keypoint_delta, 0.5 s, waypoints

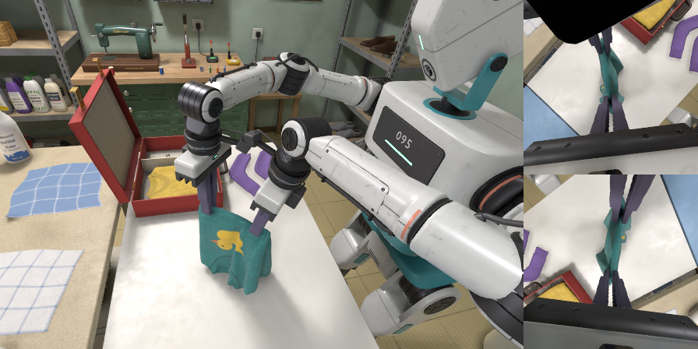R -90 468 447, 0 100 0, -44 0 -90, 8. L 24 466 391, -23 97 11, 44 0 90, 8. Base. Camera 681, 4 63 78, 100 -7 0

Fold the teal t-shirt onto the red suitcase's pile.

R501476500498499496502499504 L500476500499499496502499504 B500500500
